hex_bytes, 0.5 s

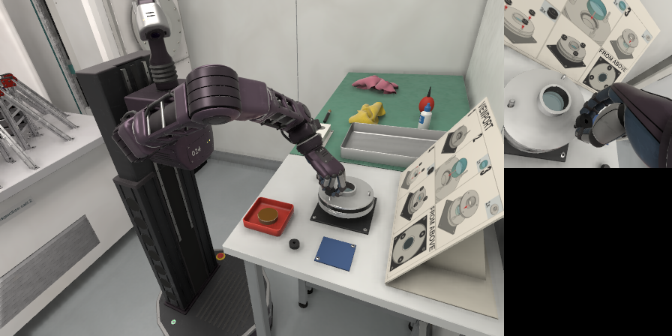R 149 474 603, 0 100 -1, 70 0 -71, 18, tips 12 24 104, 20 55 105, 5 56 105, -9 36 47, -18 35 43. Base. Camera 1432, -6 54 84, 99 10 0

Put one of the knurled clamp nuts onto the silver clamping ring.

7FC806851800800800F5A800800800800800800800800800800800800800800800800800800
